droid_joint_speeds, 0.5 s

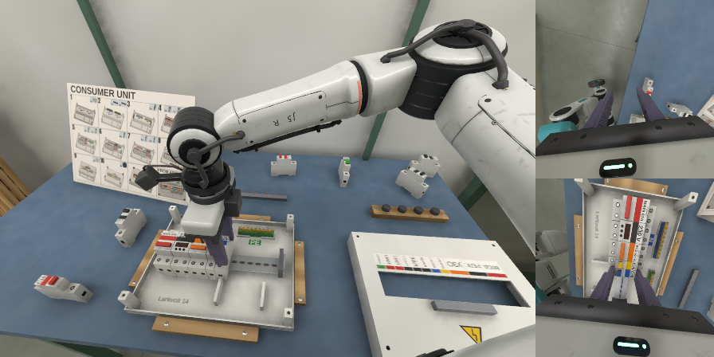R joints 106 14 -105 101 -77 77 16, 401 -12 75, 0 0 -100, 92 -39 0, 44. L joints 105 77 -87 119 102 -104 -48, 360 353 163, 0 0 -100, 100 -2 0, 55. Torso joints 347. Base. Camera 149 -26 474, 71 -23 -66, -30 -95 0

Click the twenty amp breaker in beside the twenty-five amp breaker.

[0.02, 0.01, 0.02, 0.00, 0.02, 0.02, 0.00, 0.73, 0.00, 0.00, 0.00, 0.00, 0.00, 0.00, 0.00, 0.57, -0.001, 0.000, 0.000, 0.000]
